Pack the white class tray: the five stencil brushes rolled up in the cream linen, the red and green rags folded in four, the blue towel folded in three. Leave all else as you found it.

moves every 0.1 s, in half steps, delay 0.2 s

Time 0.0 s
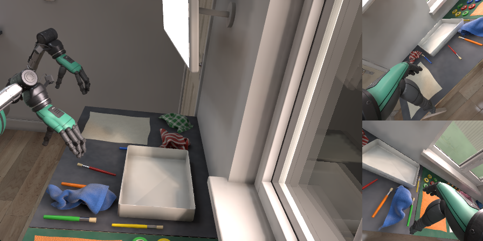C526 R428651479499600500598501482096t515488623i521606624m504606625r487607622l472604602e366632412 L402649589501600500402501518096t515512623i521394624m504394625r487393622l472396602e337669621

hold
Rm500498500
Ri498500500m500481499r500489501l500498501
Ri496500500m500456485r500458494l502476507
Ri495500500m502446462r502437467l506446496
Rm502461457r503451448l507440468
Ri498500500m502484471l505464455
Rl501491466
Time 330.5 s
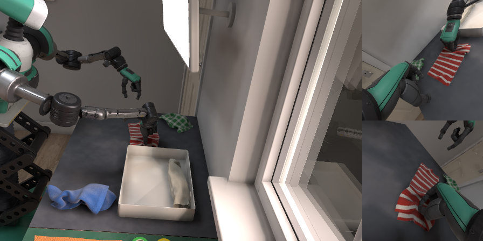C526 R483704592509600502483500599000t515540623i516555624m507545563r490542557l478542551e416642525 L460675649509599493405511529031t515485624i515422625m506457574r490460566l479461560e371660709

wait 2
Rt502513495i502488495
Rt502512496
R501504497t501508497i501493497m500500502r500499502l500499501
Rt501499500i500501500m500500504r500499504l501497503
R500504496t500492501i499507501m500498508r500497507l501498507
R500502496t500491502m499499509r500498507
R500502496t500488502i498509501l500500504
R500502496t501488502i499508501m500500502
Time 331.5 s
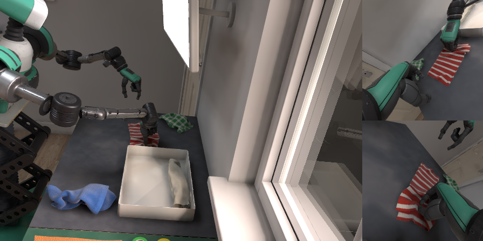C526 R483704591509600502483500599000t515538623i516558624m507543569r490540562l479539556e416643525 L460675649509599493405511529031t515485624i515422625m506457574r490460566l479461560e371660709

R501504493t501487502i499509501m500500501r500500502l500500501
R500504491t501488501
R500504491t501488501i500507500
R501504493t501490501i500503500
R501504493t501491501
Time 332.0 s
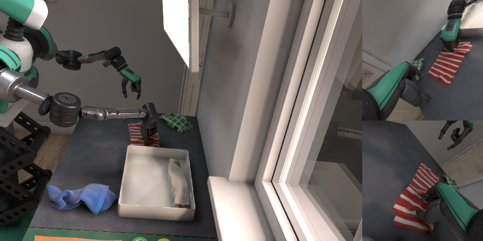C526 R483704590509600502483500599015t515526624i515569626m506543574r490540566l479539559e416642524 L460675649509599493405511529031t515485624i515422625m506457574r490460566l479461560e371660709

R500506491t501491500i500501500
R500506491i500501500
R502506490t501491500i500503500
hold
R501504493t501491500i500506500
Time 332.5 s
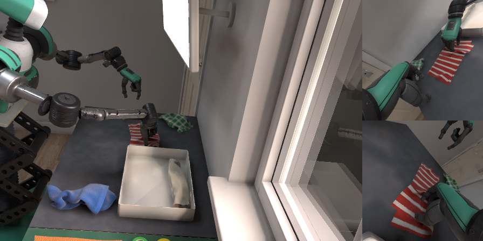C526 R483704589509600502483500598023t515519624i515571625m506543574r490540566l479539559e415642524 L460675649509599493405511529031t515485624i515422625m506457574r490460566l479461560e371660709

R501504493i499507500
R501504493t500491500i499509500
R501504493i499509500
Ri499508500
Rt500495501i499507500
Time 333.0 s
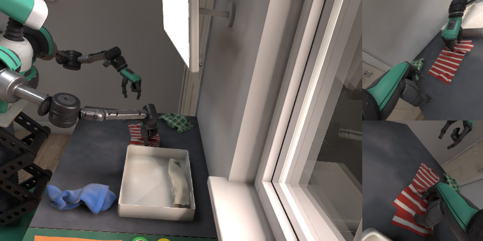C526 R483704588509600501483500599030t515514624i515575625m506543574r490540566l479539559e415643523 L460675649509599493405511529031t515485624i515422625m506457574r490460566l479461560e371660709

R499504498t500498500i500503500
Rt500508500i501492500m500500499r500501499
Rt501517498i502483498m500500497r500500497l500500497
Rt501523497i502479496l501500497
Rt502518497m500500497r500500497
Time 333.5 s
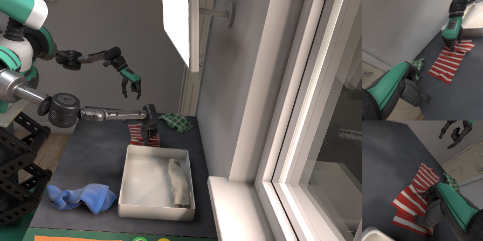C526 R483704587509600501483500599030t515514624i515575625m506543573r490540566l479539559e415643523 L460675649509599493405511529031t515485624i515422625m506457574r490460566l479461560e371660709

Rt501508499i500495500m500500497r500500497l501501498
Rt500500501i499501502m500500497r500500497l501500498
Rt500497502i499503502m500500497r500500497l500500498
Rm500500497l500500498
Rm500501498r500501499l500501499
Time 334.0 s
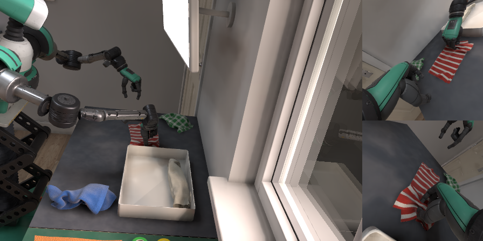C526 R483704587509600502483500599004t516533622i516560623m506543568r490540561l479540555e415643523 L460675649509599493405511529031t515485624i515422625m506457574r490460566l479461560e371660710

Rt500497501m500501501r499502500l500501500
Ri500502501m500500503r499501501l500500502
Rt499496501i499502501m500500503r500500502
Rm500500503r500500503l500499502
Rm500500503l500499502
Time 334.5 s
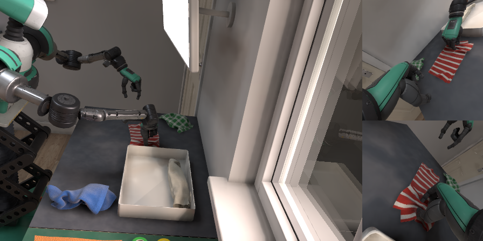C526 R483704587509600502483500599006t515532623i516563624m506544568r490541560l479540555e415643523 L460675649509599493405511529031t515485624i515422625m506457574r490460566l479461560e371660709

Rt500497501r500500502
Rm500500502l501500502
hold
Rt500496501i500502501m500500501r500500501
R500502496t500495501i500504501m500500502r500500501l500500501
Rt500492501i500507500r500500502l500500501
R500502496t500491501i499509500m500500502l500500501
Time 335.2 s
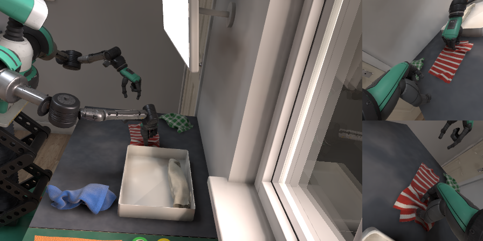C526 R483704587509600502483500599009t515530624i515564625m507543572r490541564l479539558e415643523 L460675649509599493405511529031t515485624i515422625m506457574r490460566l479461560e371660709

Rt500494501i499506500
R500502496t501493500i500504500
Rt501491500i500504500
R502502495t501490500i500504500
R502502495t501491500i500504500
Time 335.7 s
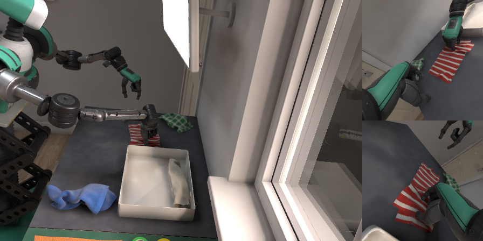C526 R483704587509600502483500599022t515522624i515573625m507543574r490541566l479539559e415643523 L460675649509599493405511529031t515485624i515422625m506457574r490460566l479461560e371660709

Ri500502500
Rt501490500i500505500
R501502497t501490500i500505500
hold
R499502498
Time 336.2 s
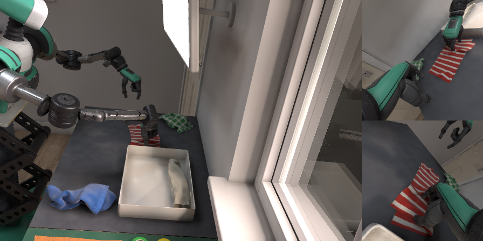C526 R484704586509600502483500599036t515510624i515579625m507543574r490541566l479539559e415643523 L460675649509599493405511529031t515485624i515422625m506457574r490460566l479461560e371660709

R497498499t500498500
R500492500t500499500
R501482502t500501500i500502500
R499474503t500506500i501495500
R495468504500504500500t500514500i501487499m500500497r500500498l500500498
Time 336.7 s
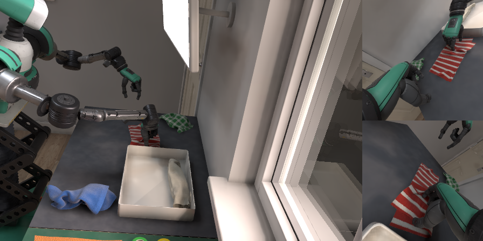C526 R484703586508600502483500599042t516505624i515582625m507543574r490541566l479539559e415642522 L460675649509599493405511529031t515485624i515422625m506457574r490460566l479461560e371660710

R494462505500510500500t500503500i500499500m499500500r500499500l500500501
R489458505500518500500t500502500i500498500m500500501l500500501
R481454506500524500500t499500500i499505500r500500501e488472455
R476452509502530499500t500501500i500503500e487466451
R474452510502532499500t500501500
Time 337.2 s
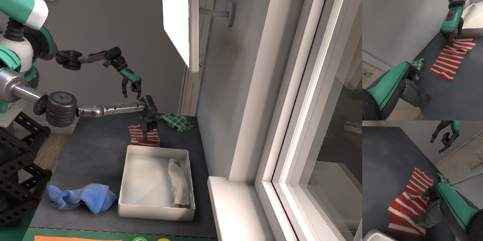C526 R482694587509600500493500600031t515513624i515576625m506543574r490540566l478539560e414639518 L460675649509599493405511529031t515485624i515422625m506457574r490460566l479461560e371660709

R476456509502530499500
R479462507503526501500
R486474504501518502500
hold
R498498501
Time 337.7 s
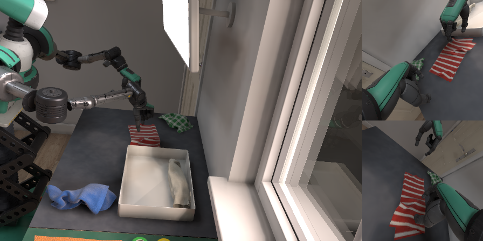C526 R476682589509600499519499598032t515514624i515579625m507543574r490540566l478539560e411631507 L460675649509599493405511529031t515485624i515422625m506457574r490460566l479461560e371660709

hold
hold
R499500507500506500500 L501498506500502500500
R499502518501514502500 L504496518
R499502527501518502500 L508496527500504500500
R499500531503522501500 L509494533498504501500
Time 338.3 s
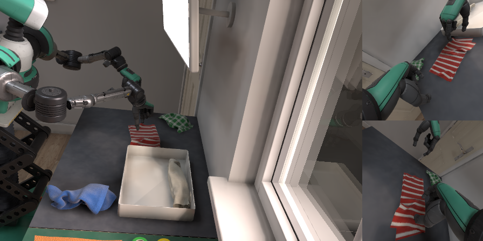C526 R475682589508600498523500597032t515514624i515579625m507543574r490540566l478539560e410630506 L460674649509599493405511530031t515485624i515422625m506457574r490460566l479461560e371660710

R500500533503526503500 L510494537497504499500
R499500536502528504500e512482521 L510492537497506499500
R500502538501528502500e510480522 L511492539
R498502538503528501500e511484524 L510492542498504501500
R498502538503530503500 L510494542497506499500
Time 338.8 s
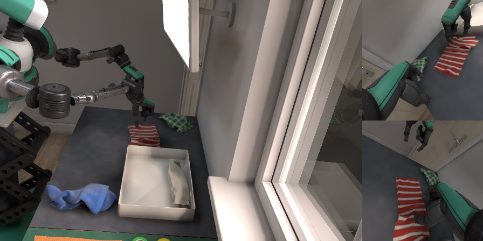C526 R475683598505600498544500590032t515514624i515579625m507543574r490540566l478539560e413627510 L462673658509599491406511534031t515485624i515422625m506457574r490460566l479461560e368658712

R498504538503530503500 L511496539497506499500
R500504539503528503500 L512494536499504498500
R500506538502528504500 L511494534500504500500
R497506537503528503500 L510494531498504501500
R498506538503530503500 L510494531497504499500
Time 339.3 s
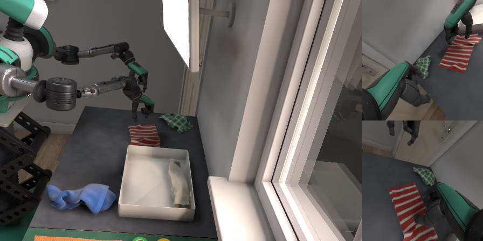C526 R475684608502600499566500575032t515514624i515579625m507543574r490540566l478539560e416625517 L465671668509599489408512538031t515485624i515422625m506457574r490460566l479461560e366655714

R499508540503530501500e511494543 L510496531499506498500
R499510542503530501500e510494546 L510498531
R499514542503530503500 L510498531498504501500
R499516542503532503500 L509496529497506499500
R498518538503530501500 L510496526
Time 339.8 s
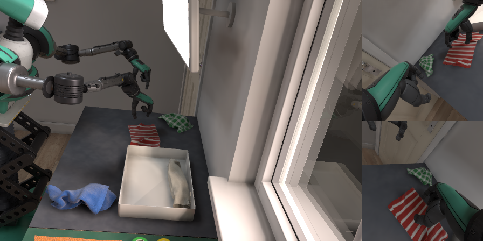C526 R475686619500600500584500554032t515514624i515579625m507543574r490540566l478539560e418624528 L468670677509599488410513542031t515485624i515422625m506457574r490460566l479461560e367654715

R498520534503526501500 L508496523499502498500
R500524529503520501500 L506496517500502500500
R499526522502516499500 L503498512500502500500
R500536513502512499500 L502500505
R499548507500508500500e498520521
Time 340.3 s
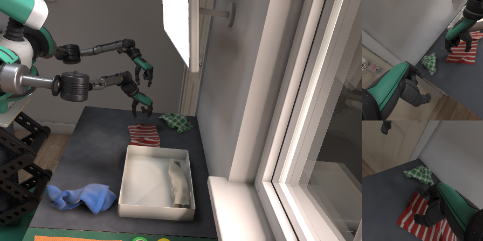C526 R475692629499600503595500530032t515514624i515579625m507543574r490540566l478539560e420627541 L470670683509599486412514545031t515485624i515422625m506457574r490460566l479461560e368654714

R499546503e499516516
R498534501
R498522501
R498516501
R500510500
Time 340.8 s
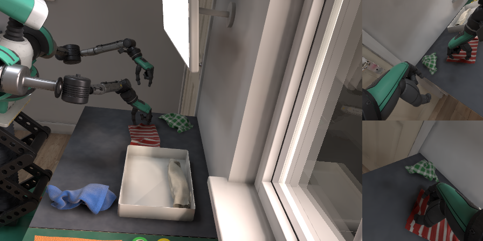C526 R475702631499600503597500524032t515514624i515579625m507543574r490540566l478539560e419632546 L471670684508599486412514545031t515485624i515422625m506457574r490460566l479461560e368654714

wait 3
R500504500
Rt500502500i500498500
Rt500508500i500493500m500500499r500500499l501500499
R501506497t501516498i501486498m500500497r500500497l501500497
Rt502520497i502482497
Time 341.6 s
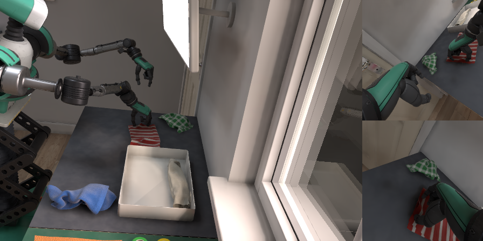C526 R474704631499600503597500524032t515514624i515579625m507543574r490540566l478539560e419633546 L471670684508599486412514545031t515485624i515422625m506457574r490460566l479461560e368654714

Rt501514498i501489498m500500497r500500497l501500497
Rt500505500i500497500m500500497r500500497
R500502500t499500501i499501501m500500497r500500497l500500498
Rt499498501i499502501r500500499
Rt499494501i499505501m500500502r500500502l500500501
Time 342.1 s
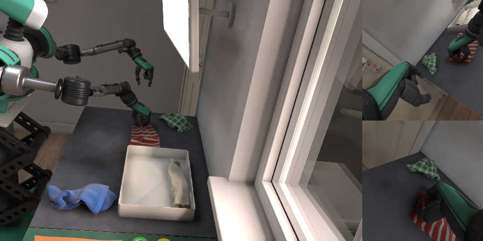C526 R474705631499600503597500524006t516532622i517562623m507543570r490540562l479540556e419634546 L471670684508599486412514545031t515485624i515422625m506457574r490460566l479461560e368654714

Rt499490502i499509502m500501504l500499503
Rt499489501i499509501
Rt500489502i500508501m500500502r500500502
Rt500490501i500506500m499500502r500500502l500500502
Rt500491501r500500502
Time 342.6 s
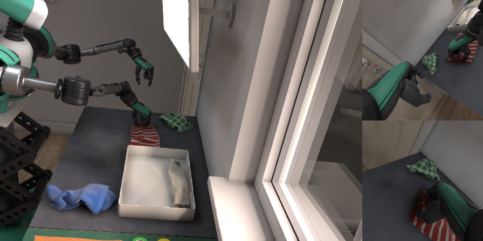C526 R474704631499600504597500524016t515526624i515570625m507544572r490540563l479539557e419633546 L471670684509599486412514545031t515485624i515422625m506457574r490460566l479461560e368654714

Rr500500502
Rt500500501
Rt500509499i500493499m500500499r500501500
Rt501516497i501486498m501500497r500500497l501501498
Rt502521495i502481496
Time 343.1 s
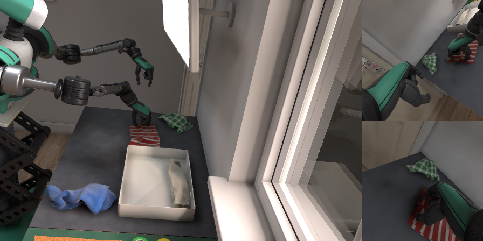C526 R475704631499600504597500524024t515520624i515576625m506544574r491540566l479539559e419633546 L471670684508599486412514545031t515485624i515422625m506457574r490460566l479461560e368654714

Rt502517495i502484496m500500497r500500497l501500497
Rt501508498i501492498m500500497r500500497l500500498
Rt500502500i500499500m500500497l500500498
Rt499501501i499500501m500500497r499500497l500500498
Rt499499501i499502501m500500497l500501498
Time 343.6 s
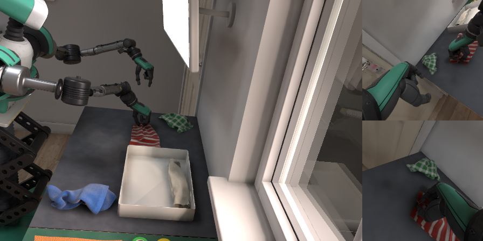C526 R474705631499600503597500524000t516537621i517560622m506544569r491540562l479539556e419634546 L471670684508599486412514545031t515485624i515422625m506457574r490460566l479461560e368654714

Ri499501501m500500497r500501498l500501498
hold
Rt500502500i500497500m500501500r500502499
Rt500505499i501495499m500501500l500501499
Rm500501499r499501499
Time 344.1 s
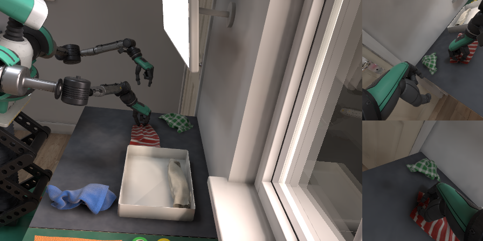C526 R474705631499600504597500524001t516537622i516561624m507545565r490541558l479541553e419634546 L471670684509599486412514545031t515485624i515422625m506457574r490460566l479461560e368654714

Rt500502500i500498500r499501498l500501499
Rt500500501i500499500r500501499
Rt500499501i500501501m500499502r500500501l501499501
Rm500499503r500499503l501499502
Rt499498500m500499504r500499503l501499503 L500500500
Ri499501500m500499504r500499503l500499503
Rm500500502
Rt499497501m500500502r500500502l500500502
Rt500496501i500500501m499500506r500499505l501499504
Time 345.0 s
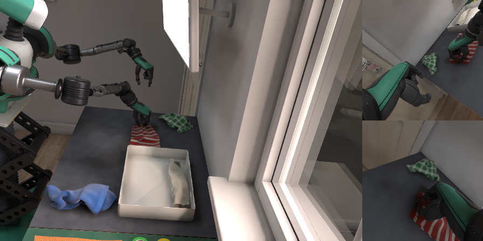C526 R474704631499600504597500524001t515536623i516561625m507544568r490541560l479540555e419633546 L471670684509599486412514545031t515485624i515422625m506457574r490460566l479461560e368654714

Rt501503499i501496499m499500504r500499504l501499503
Rt501512496i502488496m500500499r500500499l500500499
Rt502517494i503483494r500500497l501500497
Rm500500497r500500497
Ri502487495m500500497r500500497l501501498
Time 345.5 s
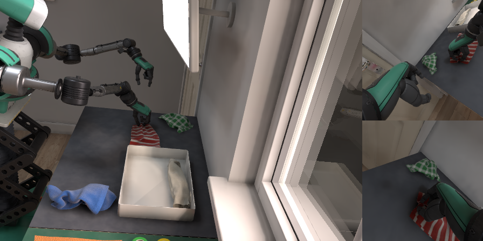C526 R474704631499600504597500524000t516537623i516559624m506543572r490540564l479539558e419633546 L471670684508599486412514545031t515485624i515422625m506457574r490460566l479461560e368654714

Rt501515495m500500497l500500498
Ri502487495m500500497r500500497l500500498
Rt501516494m500500497r500501497l500500498
Ri502486495m500500497l500501498
Rr500501498l500501498
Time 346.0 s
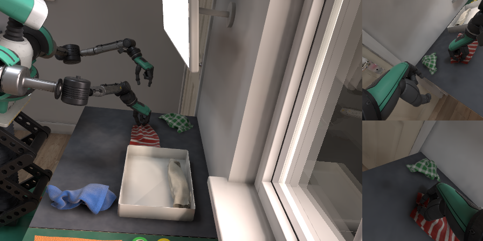C526 R474704631499600504597500524000t516538623i517557624m506543567r490540560l479539554e419633546 L471670684509599486412514545031t515485624i515422625m506457574r490460566l479461560e368654714

Rm500501498r500501498
Rt501516494l500501499
Rm500501499r499501499l500501499
Rr499502499l500501499
R499500498i501485494
R499496498
R501492497
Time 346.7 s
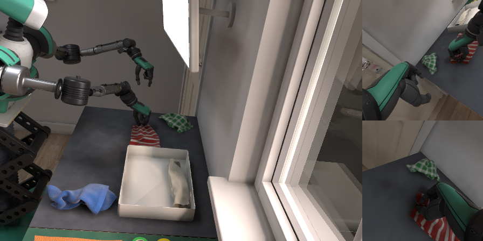C526 R474704631499600503597500524000t516538623i517557624m506545563r490543556l478542551e419633546 L471670684509599486412514545031t515485624i515422625m506457574r490460566l479461560e368654714

R501486497
R501480497
R500476496
R501472493
R502470490
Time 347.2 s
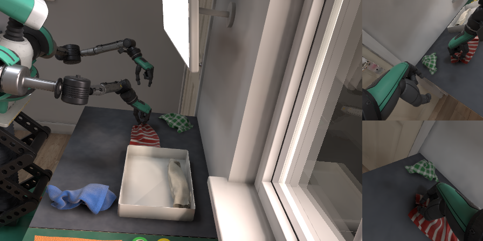C526 R475701630499600503597500524000t516538623i516557624m507545563r490543556l478542551e419632545 L471670684508599486412514545031t515485624i515422625m506457574r490460566l479461560e368654714

R502472490
R500476491
R499482494e501484497
hold
hold
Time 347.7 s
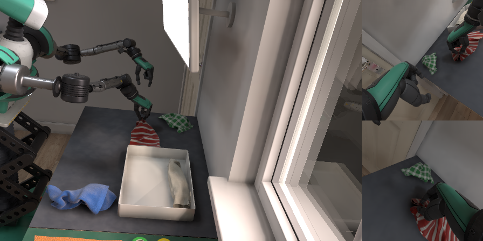C526 R475694628499600503597500524000t516538623i516557624m507545563r490543556l478542551e420629542 L471670684508599486412514545031t515485624i515422625m506457574r490460566l479461560e368654714

hold
hold
hold
hold
R502484495504502500500
R504470489506504499500
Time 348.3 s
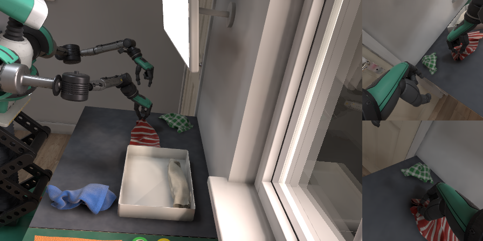C526 R475694628499600503597500524000t516538623i516557624m507545563r490543556l478542551e420627542 L471670684508599486412514545031t515485624i515422625m506457574r490460566l479461560e368654714

R504458485509504500500
R502456486511502499500
R504452485511502499500
R504450485511504499500
R503450483509504500500e496478473
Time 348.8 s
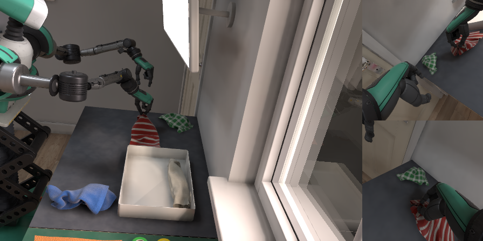C526 R476685625500599511598498522000t516538623i516557624m507545563r490543556l478542551e419625536 L471670684508599486412514545031t515485624i515422625m506457574r490460566l479461560e368654714

R505452482509504500500t502516494
R505452482508504498500
R505452482508502498500
R505452482508502498500
R504452480506504499500
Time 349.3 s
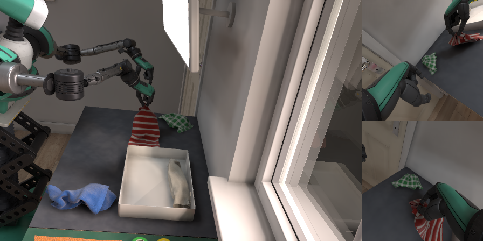C526 R477671621501598519598495518000t515538623i516558624m507545563r490543556l478542551e418621529 L471670684508599486412514545031t515485624i515422625m506457574r490460566l479461560e368654714

R504452480505504498500e492480477
R506452480507504497500e492480477
R505454478505504498500e492484477
R505454478505502498500t502516494e493488479
R507454477505502496500e491484480
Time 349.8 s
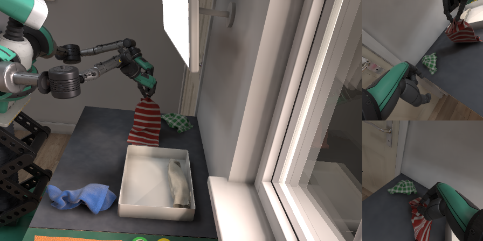C526 R479659616504597526599492514000t515539623i516558624m507545563r490543556l478542551e416616522 L471670684508599486412514545031t515485624i515422625m506457574r490460566l479461560e368654714

R505456478503502497500
R504456476503504497500
R504460474504504498500
R505458472503504497500
R505456472t502516494
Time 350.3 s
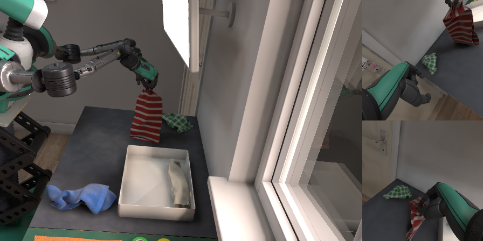C526 R481647610508595529599489511000t515539623i516558624m507545563r490543556l478542551e414612517 L471670684508599486412514545031t515485624i515422625m506457574r490460566l479461560e368654714

R506456469501504497500
R506458469503504497500
R504460470
R504462470501502497500
R504464470501504497500e488486483
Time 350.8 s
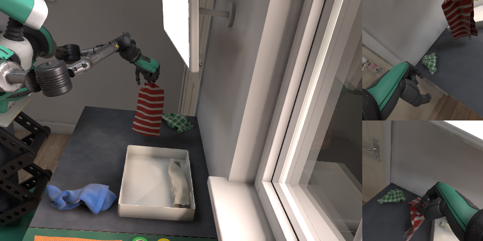C526 R482635602511594531599485508000t515539623i516558624m507545563r490543556l478542551e411610511 L471670684508599486412514545031t515485624i515422625m506457574r490460566l479461560e368654714

R504468474501504497500e490486487
R503472477501502497500e490490487 Le499494503
R502476481501502497500
R499484489
hold
